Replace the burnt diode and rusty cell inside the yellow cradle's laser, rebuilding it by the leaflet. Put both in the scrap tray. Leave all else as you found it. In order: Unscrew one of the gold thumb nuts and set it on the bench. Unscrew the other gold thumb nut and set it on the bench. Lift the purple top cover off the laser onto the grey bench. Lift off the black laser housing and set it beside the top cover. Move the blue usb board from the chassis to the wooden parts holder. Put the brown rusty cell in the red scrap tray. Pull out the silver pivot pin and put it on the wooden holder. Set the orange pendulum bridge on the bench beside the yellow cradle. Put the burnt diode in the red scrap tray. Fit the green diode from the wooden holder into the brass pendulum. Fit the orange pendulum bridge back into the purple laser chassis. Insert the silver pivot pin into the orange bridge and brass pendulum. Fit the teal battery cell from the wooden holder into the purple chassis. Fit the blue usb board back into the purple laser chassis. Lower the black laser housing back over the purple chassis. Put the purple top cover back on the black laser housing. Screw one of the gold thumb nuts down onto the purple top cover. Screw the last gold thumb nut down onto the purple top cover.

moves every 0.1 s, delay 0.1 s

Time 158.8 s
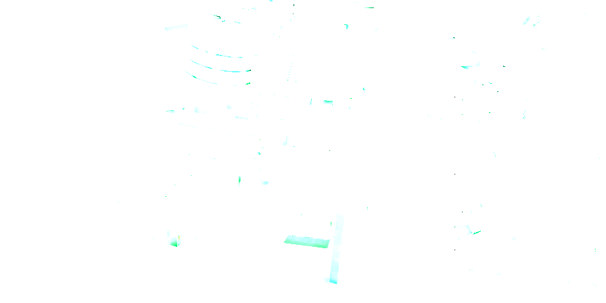C521 R576561526500600500578500562128e648505546 L518582452500600500518500402017e497523381

hold
hold
L500500500
L499501500
L499502499
L500504499
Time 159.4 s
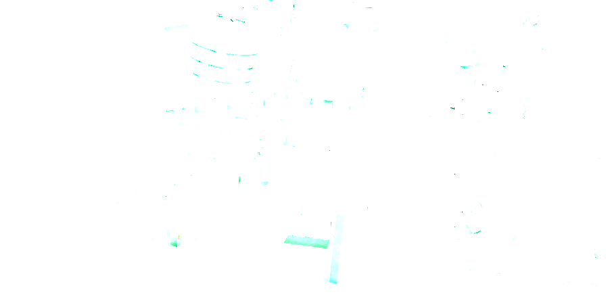C521 R576561526500600500578500562128e648506545 L518582452500600500518500402017e497522381

L500505499
L500505500
L500505500
L500506500
L500506500
